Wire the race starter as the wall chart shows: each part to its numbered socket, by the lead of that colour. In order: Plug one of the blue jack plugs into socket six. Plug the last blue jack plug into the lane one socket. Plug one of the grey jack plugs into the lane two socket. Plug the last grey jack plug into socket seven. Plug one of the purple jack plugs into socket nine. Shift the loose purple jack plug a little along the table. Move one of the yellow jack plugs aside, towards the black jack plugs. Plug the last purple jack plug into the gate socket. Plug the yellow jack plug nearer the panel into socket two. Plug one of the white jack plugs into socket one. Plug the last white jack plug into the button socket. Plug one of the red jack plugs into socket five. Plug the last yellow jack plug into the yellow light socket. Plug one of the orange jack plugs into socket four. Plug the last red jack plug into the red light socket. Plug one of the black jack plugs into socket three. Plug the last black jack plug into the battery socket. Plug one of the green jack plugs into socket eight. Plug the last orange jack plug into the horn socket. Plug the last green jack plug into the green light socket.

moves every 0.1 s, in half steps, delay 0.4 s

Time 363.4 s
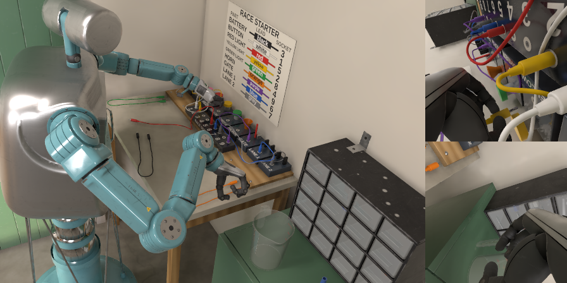C535 R536714480516591461592500538012t518528607i517566608m506544575e488690422 L531724649579546541452503588001t518466606i519444608m507455562e420679627

L500506500e503508493
L500506500e503508493
L500510500e505510492
L500512500e503512491
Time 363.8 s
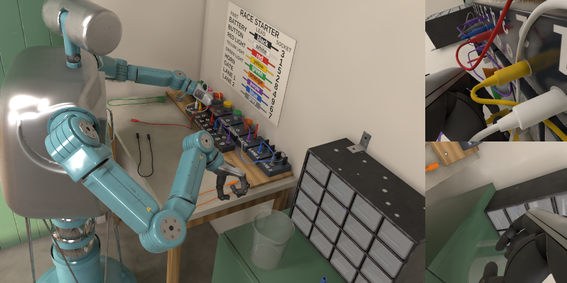C535 R536714480516591461592500538012t518528607i517566608m506544575e488690422 L530728649580543541452505588001t518466606i519444608m507455562e419685623

L500512500
L499514498
L499518498t501493497i502507497
Lt501491496i502508496
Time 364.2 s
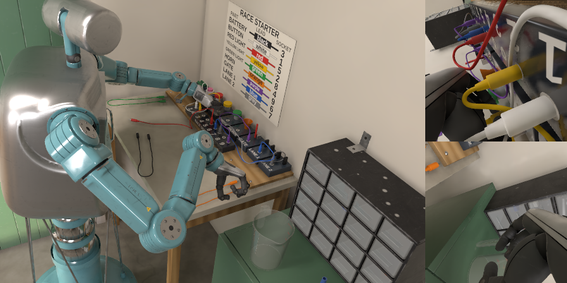C535 R536714480516591461592500538012t518528607i517566608m506544575e488690422 L530730649580543541452505588001t518466606i519444608m507455562e420687622

Lt502490496i502510495
L500508500t502489495i501511494
Lt502488494i501512492
Li501513492
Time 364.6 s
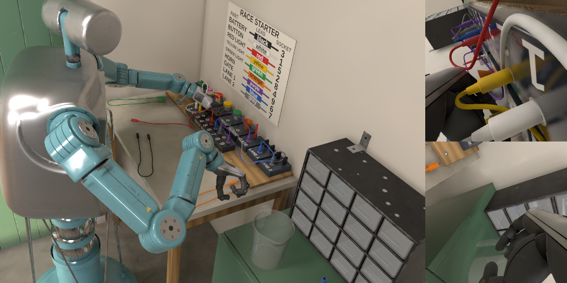C535 R536714480516591461592500538012t518528607i517566608m506544575e488690422 L530731649580542541452505588001t517466606i519444608m507455562e421689621

L500506500t503486492i503515490
L502500499t503484491
L502496499
Lt502489495i502510493m500501503
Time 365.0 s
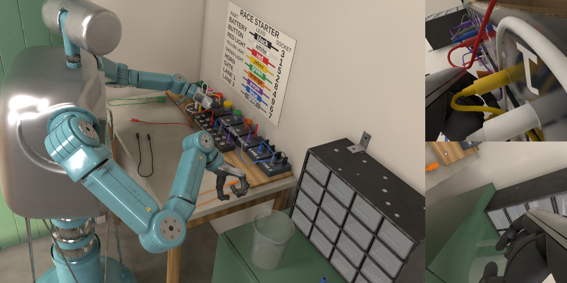C535 R536714480516591461592500538012t518528607i517566608m506544575e488690422 L530732649580543541452505588000t516465606i519444609m507455562e421689620

L500496500501500497500t501498498i500500497m500502507
Lt501505500i499492499m499500508
Lt501507500i499491499m499500507
Lt500507501i499492500m500500505
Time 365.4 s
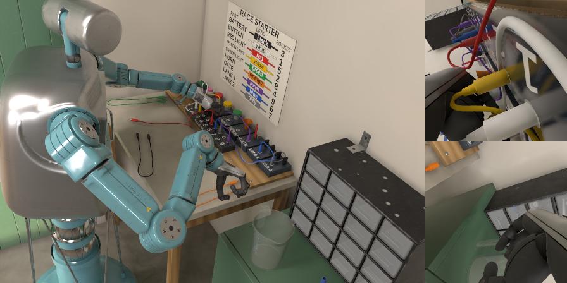C535 R536714480516591461592500538012t518528607i517566608m506544575e488690422 L530732649580543541452504588000t517465606i518444609m507455562e421689621

Lt500505501i500497500
Lm500500502
L500500500499500503500
L503498501499500510500
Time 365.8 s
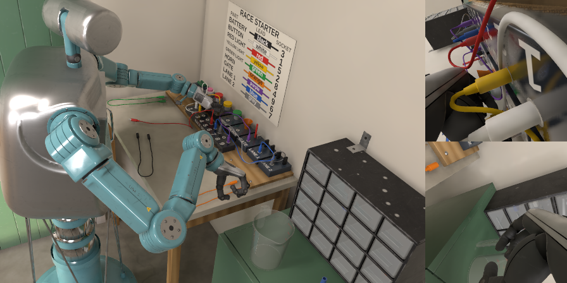C535 R536714480516591461592500538012t518528607i517566608m506544575e488690422 L530731649581542542452505588007t518469606i518438607m506456571e421689621

L504494502496500517500
L504494502495500522500t500499500
L504496502495500522500t500498499
L502498503497500514500
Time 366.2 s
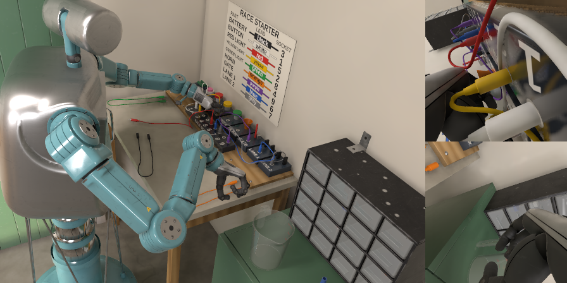C535 R536714480516591461592500538012t518528607i517566608m506544575e488690422 L530731649580543541452504588013t518473607i518434607m506457574e421689621

hold
Lt500499500
Lt500498500i500502500
Lt500496500i500505500
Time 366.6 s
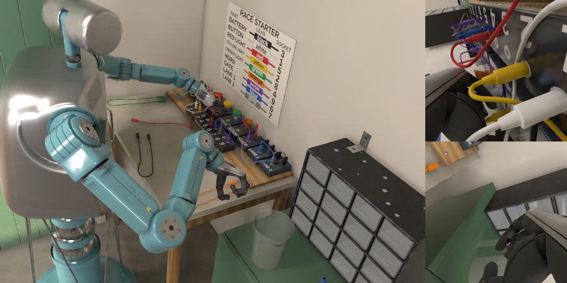C535 R536714480516591461592500538012t518528607i517566608m506544575e488690422 L531731649573555540452500588012t518473607i518434607m506457574e424682624

Lt500496500
Lt500497500i501505500
Lt500498500i501505500
Lt500503500i501505500
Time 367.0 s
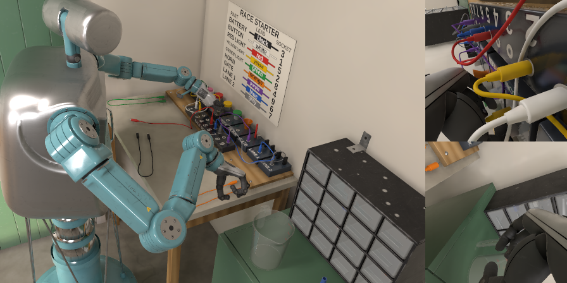C535 R536714480516591461592500538012t518528607i517566608m506544575e488690422 L531731649572557540452499588010t518471606i518435607m506457574e424682624

Li500505500
Lt500501500i499500500
Lt500493498i500504497m500500499
Lt501487495i502509494m500500497
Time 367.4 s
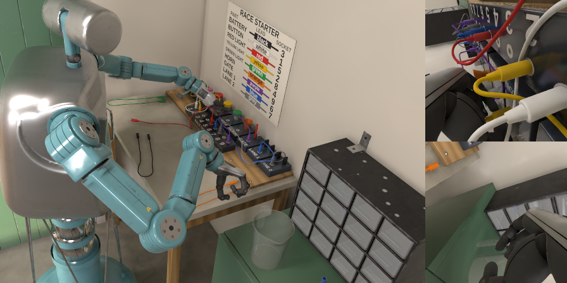C535 R536714480516591461592500538012t518528607i517566608m506544575e488690422 L531731649572557540452499588004t518467606i519441608m506457574e424682624

Lt502484492i503513492
L499506498t502485492i503513492m500500497
L499512498i503514492m500500497
L498518497m500500497
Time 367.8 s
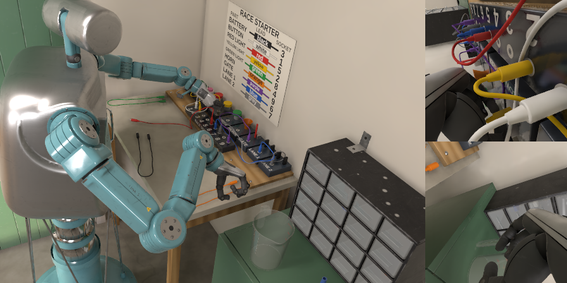C535 R536714480516591461592500538012t518528607i517566608m506544575e488690422 L531731649572557540452499588003t518468606i519444607m506457574e424682624

L498522497t502486493m500500497
L496526498m500500497
L496528498
L496530498m500500497
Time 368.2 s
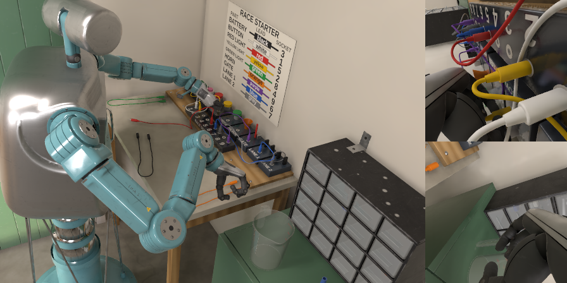C535 R536714480516591461592500538012t518528607i517566608m506544575e488690422 L531731649572556540452500588000t518465605i519444607m506456570e424682624

L496532498
hold
Lm500499498
L497518499
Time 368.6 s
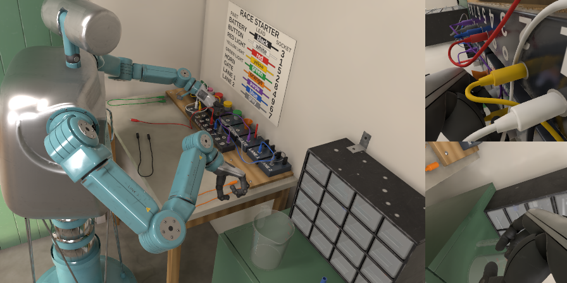C535 R536714480516591461592500538012t518528607i517566608m506544575e487690422 L531732649573556540452500588000t516465605i519444607m506456567e425683623

L498508501
L501506502
hold
hold
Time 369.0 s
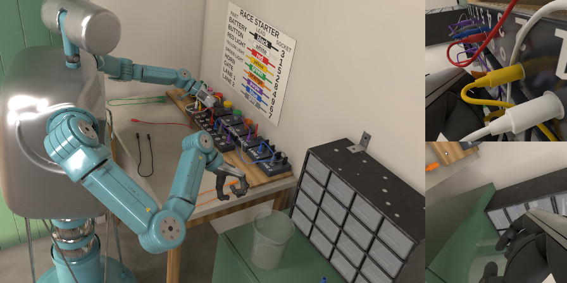C535 R536714480516591461592500538012t518528607i517566608m506544575e487690422 L531733649573556540452500588000t514464605i519444607m506456564e425683623

hold
L498504501
L500500500t502490495i502511494
L500500500t501496498i501504498
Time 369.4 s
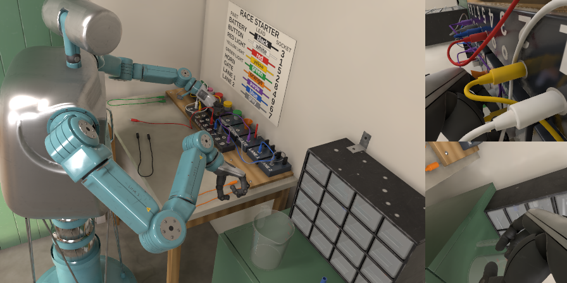C535 R536714480516591461592500538012t518528607i517566608m506544575e488690422 L531732649572557540452500588000t516464605i519444608m506455563e425683623

Lt500501500i500499500
hold
Lt500502500i500499500
Lt500503500i500498499
Lt500506500i499493499m500500502
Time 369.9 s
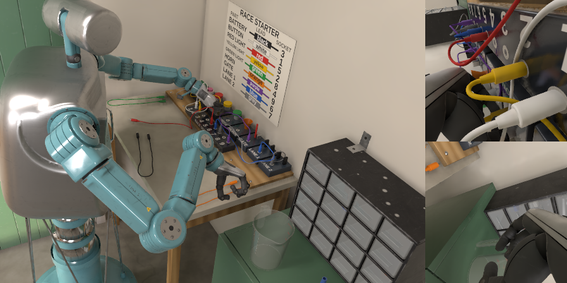C535 R536714480516591461592500538012t518528607i517566608m506544575e488690422 L531732649572557540452499588000t516465605i519444608m506455563e425683624

Lt501507502i499493500m500501506
Lt501504501
Lt501500500i500499500m500500506
L500498500t501498500m500500506
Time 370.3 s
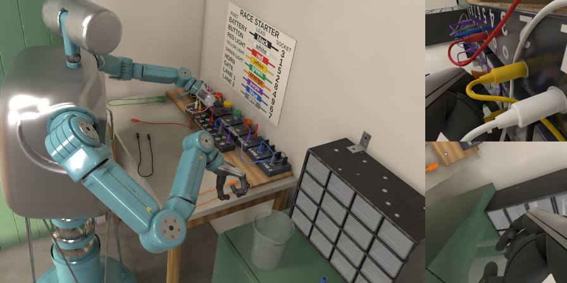C535 R536714480516591461592500538012t518528607i517566608m506544575e488690422 L531732649572557540452499588004t516467605i518441608m506455563e425683624

L500494500
L500490500
Lm500500501
hold
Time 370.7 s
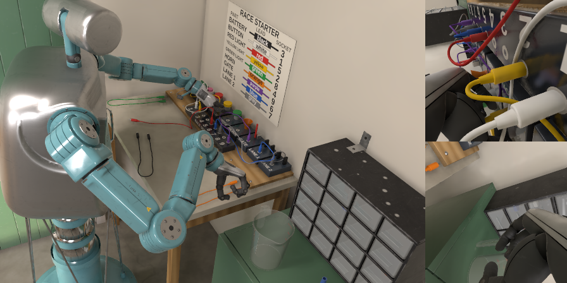C535 R536714480516591461592500538012t518528607i517566608m506544575e488690422 L531732649572557540452499588012t517473606i518435608m506456569e425683624

hold
Lt500496500i500505500
Lt500495500
Li500505500
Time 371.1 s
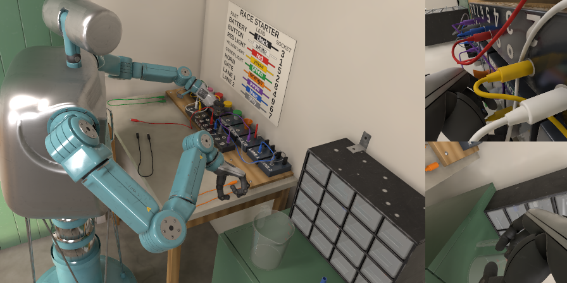C535 R536714480516591461592500538012t518528607i517566608m506544575e488690422 L531731649572557540452499588010t517471606i518435608m506456574e424682624

Li501505500
Lt500503500i501505500
L500500500i501505500
Lt500498499i500503499
Lt501490496i501507496m500500498
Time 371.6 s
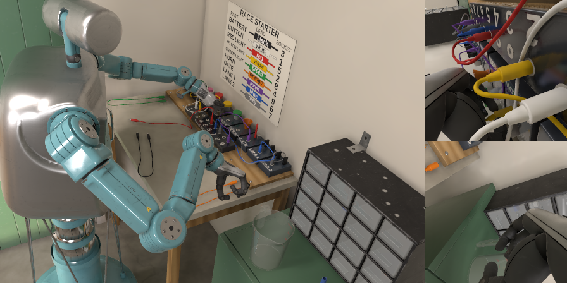C535 R536714480516591461592500538012t518528607i517566608m506544575e488690422 L531731649572557540452499588004t518467607i518440608m506456574e424682624

Lt501485493i502511492m500500497
Lt502485492i503512491m500500497
L500504500t502485492i502514491m500500497
L497510499m500500497
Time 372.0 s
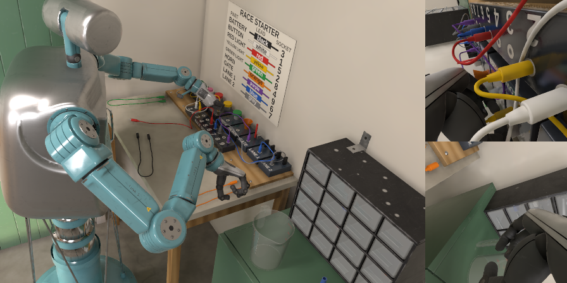C535 R536714480516591461592500538012t518528607i517566608m506544575e488690422 L531731649572557540452499588004t517469607i519444608m506456574e424682624

L496516498m500500497
L496522498m500500497
L497528499
L497532499m500500497
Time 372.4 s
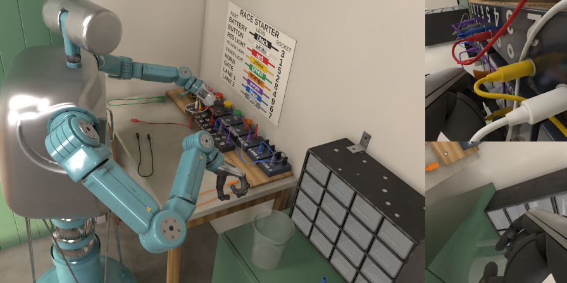C535 R536714480516591461592500538012t518528607i517566608m506544575e488690422 L531731649572557540452500588000t518465605i519444607m506456570e424682624

L496534498
L496536498
L496534498m500499498
L496530498
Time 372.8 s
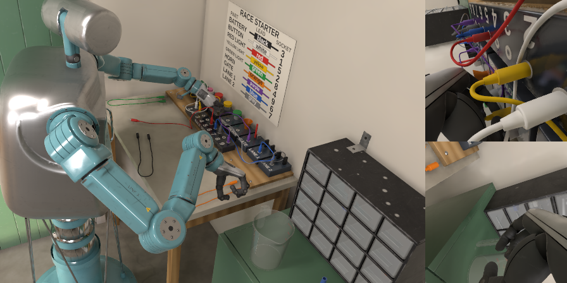C535 R536714480516591461592500538012t518528607i517566608m506544575e487690422 L531731649573556540452500588000t516465605i519444608m506456567e425683623

L497520499
L498506501
L499502503
L501502502
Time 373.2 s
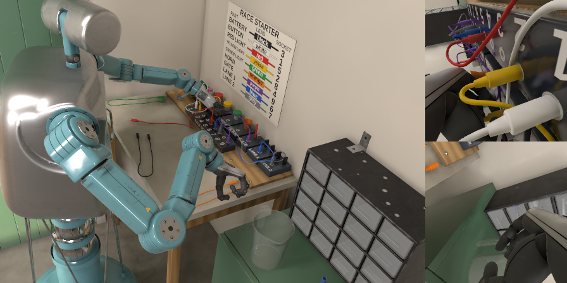C535 R536714480516591461592500538012t518528607i517566608m506544575e487690422 L531733649573556540452500588000t514464605i519444608m506456564e425684623

hold
hold
hold
L498502501
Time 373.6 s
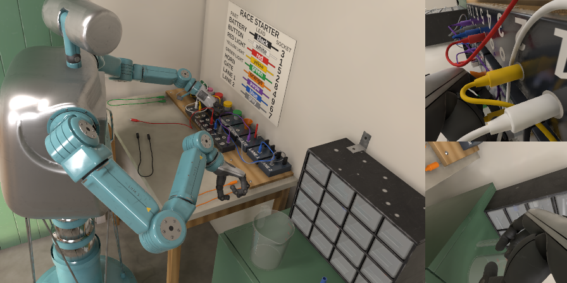C535 R536714480516591461592500538012t518528607i517566608m506544575e488690422 L531733649572557540452500588000t515465605i519444608m506455563e425683623

Lt502489495i501512493
Lt500496498i500504498
L498504501t499500500i499500500
Lt499502500i497499499
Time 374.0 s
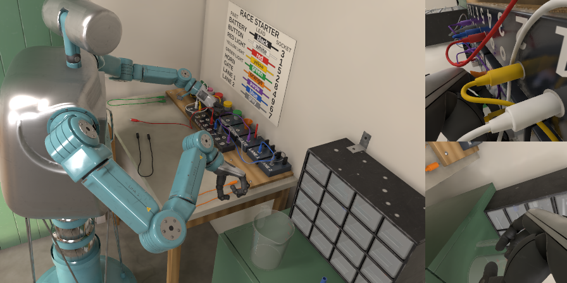C535 R536714480516591461592500538012t518528607i517566608m506544575e488690422 L531733649572557540452500588000t516465605i519444608m506455563e425683623

Lt500503501i499498499
Lt500503501i499498499
Lt501506501i499493499m500500502
Li499494500m500501506
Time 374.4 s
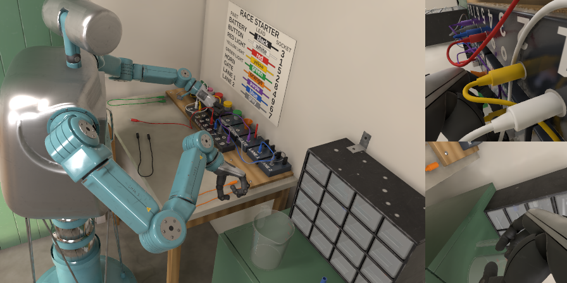C535 R536714480516591461592500538012t518528607i517566608m506544575e488690422 L531733649572557540452500588001t515465605i520443609m506455563e425683623

Lt502503500i499496500m500500506
Lt502500500m500500506
Lt501499500m500500505
L503494501500494500500m500501504
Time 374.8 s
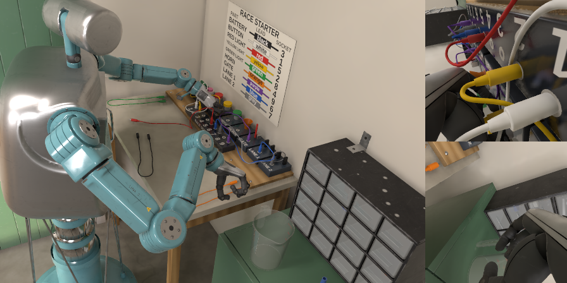C535 R536714480516591461592500538012t518528607i517566608m506544575e488690422 L531733649572557540452499588007t515469606i519439608m506455563e425683623

L503486501500488500500
L502482499500486500500m500500502
L502484499500488500500
L502490499
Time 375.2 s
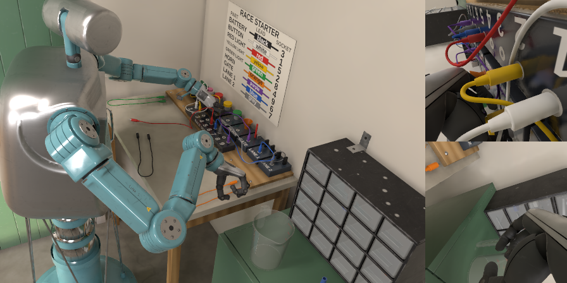C535 R536714480516591461592500538012t518528607i517566608m506544575e488690422 L531733649572557540452499588011t517472607i518435608m506456571e425683623

hold
L500500500500500500500
hold
hold
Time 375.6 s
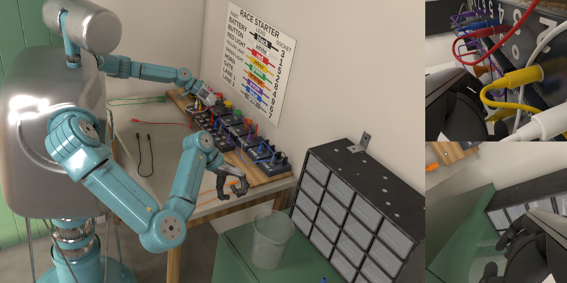C535 R536714480516591461592500538012t518528607i517566608m506544575e488690422 L531730649568557546444499583011t517471607i518435608m506456574e422681625

L500498500
Lt501497500i500503500
Lt500495500i500505500
Li500505500
Lt500497500i500505500
Li500505500
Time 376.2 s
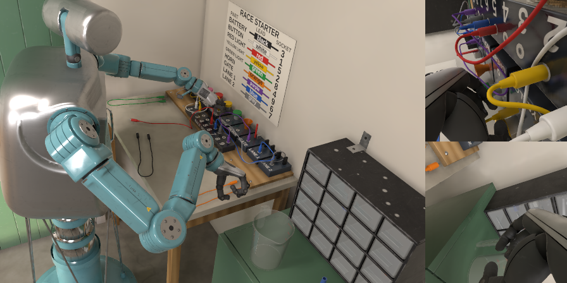C535 R536714480516591461592500538012t518528607i517566608m506544575e488690422 L531729649568557547443499582010t517471607i518435608m506456574e422681626

Lt500498500i500505500
Lt500503500i501505500
Li501505500
Lt500498499i500502499
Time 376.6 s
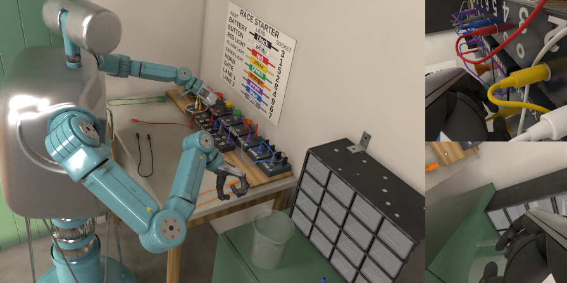C535 R536714480516591461592500538012t518528607i517566608m506544575e488690422 L531729649568557547444499583002t517466607i518441608m507456574e422680626

L500500500t501493497i501504497m500500497
Lt501492496i501505496
L499506498t501492497i501506497m500500497
L498514497m500500497
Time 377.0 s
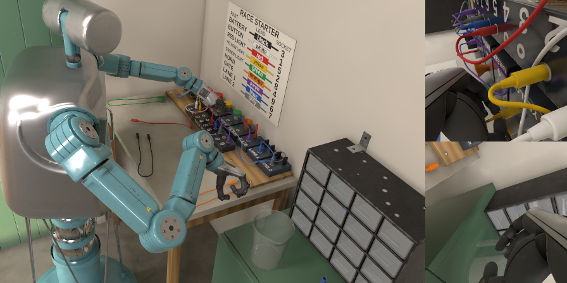C535 R536714480516591461592500538012t518528607i517566608m506544575e488690422 L531729649568557547444499583002t517468607i519447608m507456574e422680626

L496520498t501491496i502508496m500500497
L496524498t502490495i502509495m500500497
L496528498t502488494i501511493m500500497
L494532499t503487493i500512492m500500497
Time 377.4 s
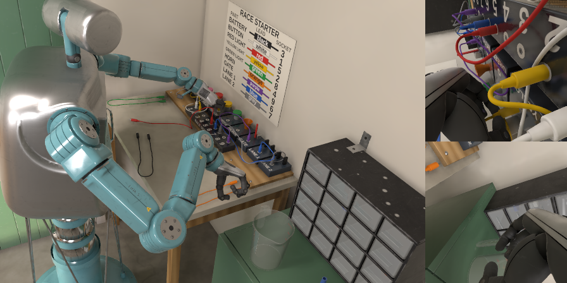C535 R536714480516591461592500538012t518528607i517566608m506544575e488690422 L531729649568556547443499582000t517465606i519447607m507456571e422681626

L493534500t504486493i500514491m500500497
L493534497t505485493i501515491m500500497
hold
L496528498m500499498
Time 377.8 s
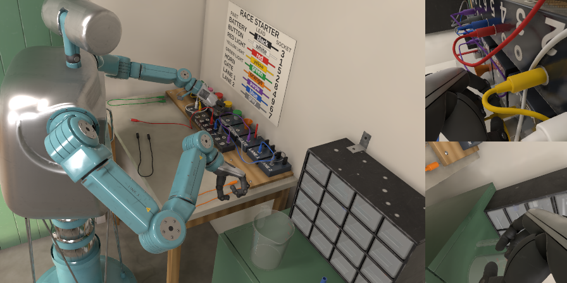C535 R536714480516591461592500538012t518528607i517566608m506544575e487690422 L532730649568556547443500582000t515464605i521446608m507456567e422682625

L496518501
L497508502
L498506501501500502500
L498508501
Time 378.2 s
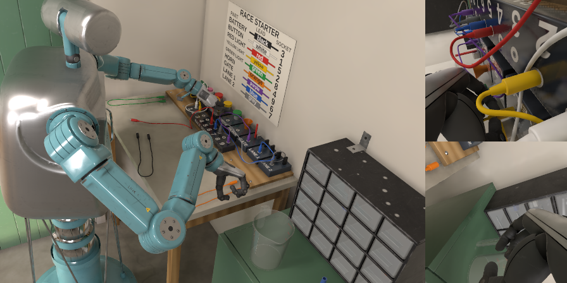C535 R536714480516591461592500538012t518528607i517566608m506544575e487690422 L531731649568556547443500582000t513464605i520446607m507456564e422682624

hold
hold
L496516501
L496520501
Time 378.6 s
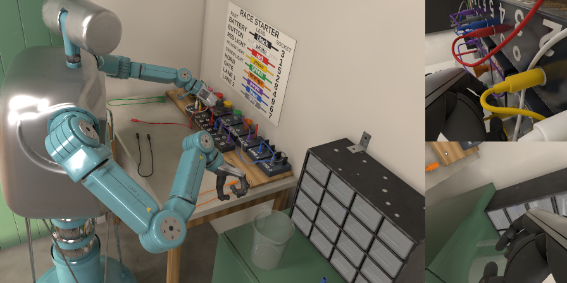C535 R536714480516591461592500538012t518528607i517566608m506544575e488690422 L531730649568557547443500582000t514464605i520446608m507455563e422682625

L494526499
L496530498
L494534499
L494538499
L493540497
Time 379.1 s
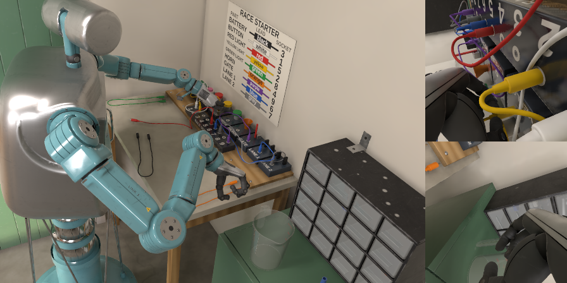C535 R536714480516591461592500538012t518528607i517566608m506544575e488690422 L531730649568556547443500582000t514464605i520446608m507455563e422682625

L492542498
L493536497
L494534499
L496520501e499498503
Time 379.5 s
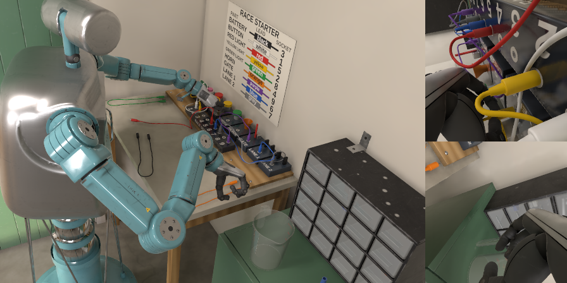C535 R536714480516591461592500538012t518528607i517566608m506544575e487690422 L531731649568555547443500582000t512463604i520446607m507455563e423683624

L497508502e497490507
L497506502
hold
L498510501
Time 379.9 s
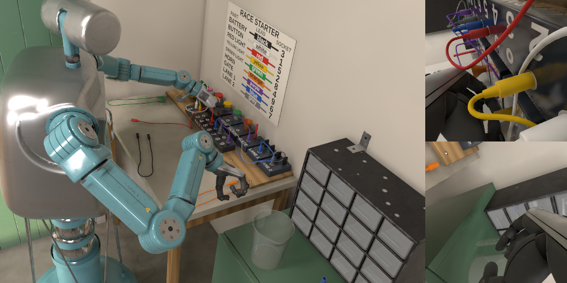C535 R536714480516591461592500538012t518528607i517566608m506544575e487690422 L531732649568556547443500582000t512463604i520446608m507455563e423684623

hold
hold
L501502502500500500500
hold
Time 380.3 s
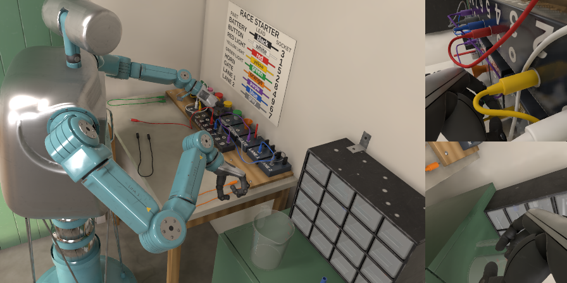C535 R536714480516591461592500538012t518528607i517566608m506544575e488690422 L531731649568557547443500582000t514464605i520446608m507455563e422682625

hold
hold
hold
L500500500
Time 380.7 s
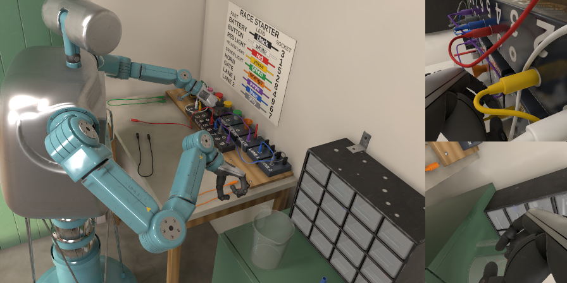C535 R536714480516591461592500538012t518528607i517566608m506544575e488690422 L531731649568557547443500582000t514464605i520446608m507455563e423682625

hold
hold
hold
Li502515490
Lt504490495i501509493m500501502
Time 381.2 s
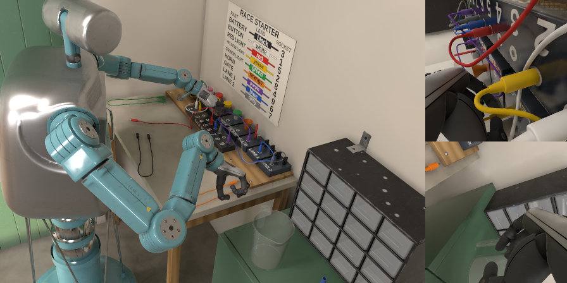C535 R536714480516591461592500538012t518528607i517566608m506544575e488690422 L531731649568557547443500582000t515464605i520446608m507455563e423682625

Lt503500499i499497497m500501506
Lt503506502i498489500m500501510
Lt502506500i496488500m500500509
Lt502509502
Lt501506501i499497500m499500503
Lt500502501
Lt500499500m499500500
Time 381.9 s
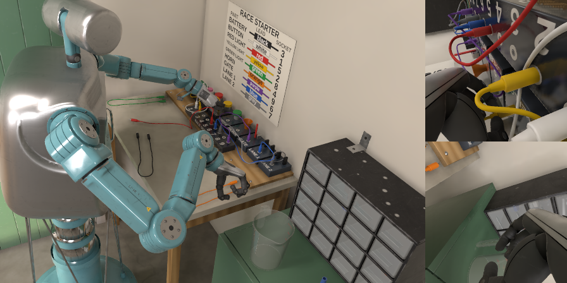C535 R536714480516591461592500538012t518528607i517566608m506544575e488690422 L531731649568556547443500582001t516465605i519442607m507457569e422682625

L493502497
L488500493
L482484490m501500500
L480466487
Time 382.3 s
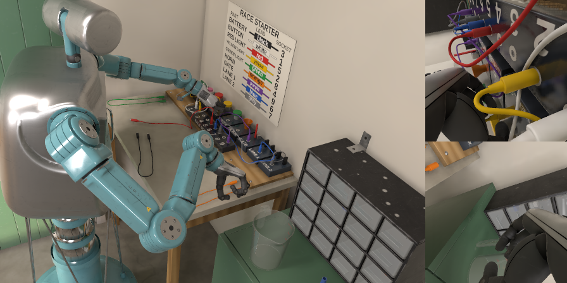C535 R536714480516591461592500538012t518528607i517566608m506544575e488690422 L531731649568556547443500582014t518474607i517434608m506457575e423682625

L482448488
L488436489
L492438484499494503500
L494446476498490504500
